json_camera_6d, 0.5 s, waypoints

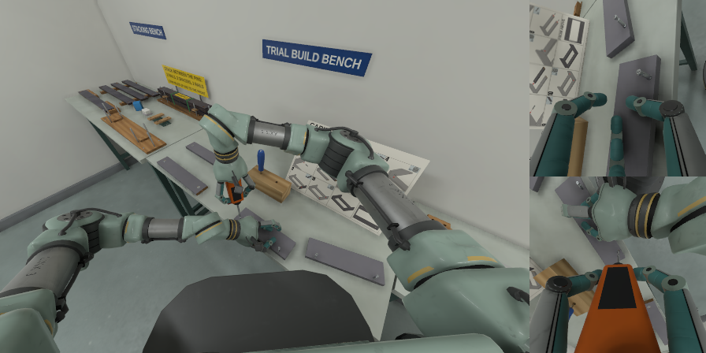R -94 52 562, 1 69 72, -99 -10 11, 36, tips 0 -29 145, 28 14 145, -14 11 145. L 29 199 623, 79 24 57, -3 94 -35, 31, tips 0 21 144, 23 -13 146, -19 -13 145. Base. Camera 618, 0 -70 -71
{"right": {"position": [-0.094, 0.052, 0.562], "rotation": [-0.143, 0.715, -0.684, -0.990, -0.096, 0.106], "gripper": 0.036, "thumb": [0.000, -0.029, 0.145], "index": [0.028, 0.014, 0.145], "middle": [-0.014, 0.011, 0.145]}, "left": {"position": [0.029, 0.199, 0.623], "rotation": [0.617, -0.254, -0.745, -0.034, 0.937, -0.347], "gripper": 0.031, "thumb": [0.000, 0.021, 0.144], "index": [0.023, -0.013, 0.146], "middle": [-0.019, -0.013, 0.145]}, "base": [0.000, 0.000, 0.000]}

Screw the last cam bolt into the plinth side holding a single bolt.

{"right": {"position": [-0.093, 0.055, 0.565], "rotation": [-0.143, 0.714, -0.685, -0.990, -0.095, 0.108], "gripper": 0.021, "thumb": [0.000, 0.003, 0.128], "index": [-0.012, -0.011, 0.116], "middle": [0.022, -0.008, 0.114]}, "left": {"position": [0.028, 0.202, 0.627], "rotation": [0.624, -0.254, -0.739, -0.035, 0.936, -0.350], "gripper": 0.037, "thumb": [0.000, 0.026, 0.146], "index": [0.023, -0.013, 0.146], "middle": [-0.022, -0.012, 0.146]}, "base": [0.000, 0.000, 0.000]}
